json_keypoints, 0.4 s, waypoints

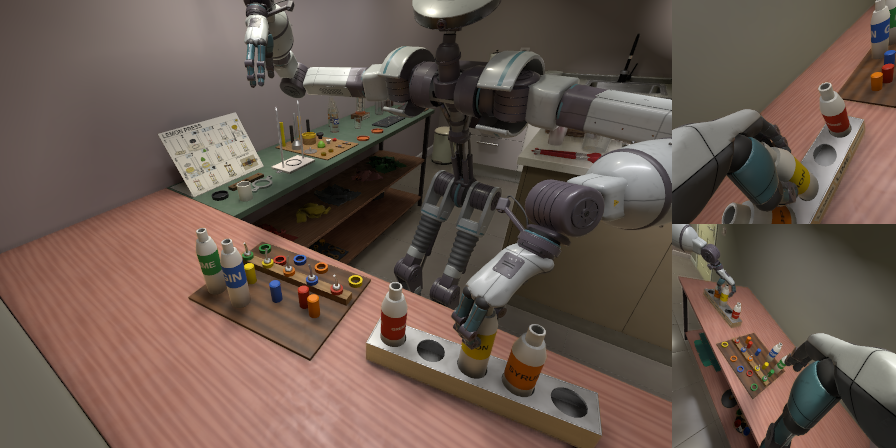R 539 -364 516, 0 0 -100, 74 68 0, 119, tips 21 -14 152, 30 130 154, 6 130 155. L 647 486 171, 0 0 -100, -99 14 0, 44, tips 22 -25 153, 34 -89 155, 9 -89 154. Base. Camera 1130 661 677, -55 -66 -52, -75 66 -4
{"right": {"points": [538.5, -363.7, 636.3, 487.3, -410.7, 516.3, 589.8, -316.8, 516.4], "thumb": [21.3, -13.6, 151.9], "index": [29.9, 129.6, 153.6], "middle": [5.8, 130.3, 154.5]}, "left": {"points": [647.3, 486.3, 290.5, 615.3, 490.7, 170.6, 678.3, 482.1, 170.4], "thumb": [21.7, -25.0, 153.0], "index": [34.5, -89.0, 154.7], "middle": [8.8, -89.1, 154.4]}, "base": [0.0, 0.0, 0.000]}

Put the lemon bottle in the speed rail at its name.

{"right": {"points": [539.3, -363.2, 635.9, 487.2, -409.9, 516.2, 590.0, -316.3, 515.6], "thumb": [21.2, -13.5, 151.9], "index": [30.0, 129.5, 153.6]}, "left": {"points": [647.0, 487.2, 257.1, 623.0, 489.9, 137.1, 671.2, 483.6, 137.2], "thumb": [24.7, -58.0, 144.0], "index": [32.2, -72.5, 150.5], "middle": [8.3, -73.6, 149.3]}, "base": [-0.8, 0.4, 0.000]}
